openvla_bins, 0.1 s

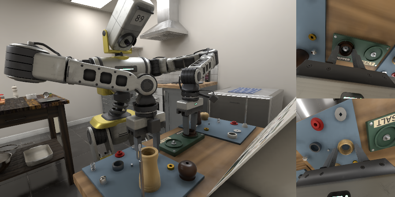R 0 165 477, 5 98 19, 80 -15 58, 54. L 165 122 614, 4 98 19, -75 16 -65, 40. Base. Camera 284, -5 -98 -19

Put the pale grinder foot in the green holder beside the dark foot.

128 128 128 127 128 128 82 128 128 128 128 128 128 78 128 128 128
